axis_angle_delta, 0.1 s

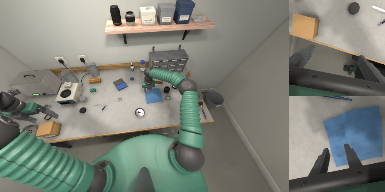R 609 -163 80, 0 0 -100, -9 -100 0, 38. L 419 522 289, 0 0 -100, 0 -100 0, 110. Camera 101 -14 848, 52 -12 -85, -22 -98 0

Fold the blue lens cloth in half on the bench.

right position: -0.1 -0.1 -3.4; rotation: -0.05 0.06 1.00 1.0
left position: 0.0 0.0 0.0; rotation: 0.78 -0.63 -0.01 0.1
